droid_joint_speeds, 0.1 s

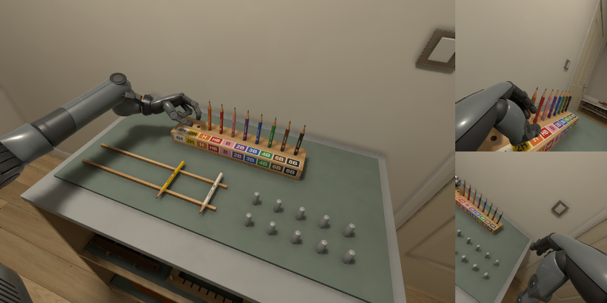R joints 51 92 -31 118 92 -66 22, 565 -279 332, 0 1 -100, 92 38 0, 96, tips 17 -13 122, 29 106 123, 6 107 125, -18 107 121. L joints 9 46 6 81 116 -54 -15, 611 345 116, 18 -87 -45, -95 -3 -31, 19, tips 17 -29 123, 25 -65 124, 6 -65 125, -13 -40 65. Torso joints 642. Base. Camera 209 -131 562, 56 46 -69, 66 -75 4

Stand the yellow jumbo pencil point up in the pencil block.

[-0.01, 0.01, 0.00, 0.00, 0.01, 0.01, 0.00, 0.00, 0.000, 0.000, 0.000, 0.000, 0.000, 0.000, 0.000, 0.000, 0.000, 0.000, 0.000, 0.000, -0.10, 0.14, 0.00, 0.38, -0.20, -0.31, -0.71, 0.80, 0.000, 0.000, 0.000, 0.000, 0.000, 0.000, 0.000, 0.000, 0.000, 0.000, 0.000, 0.000, 0.000, 0.000, 0.000, 0.00]
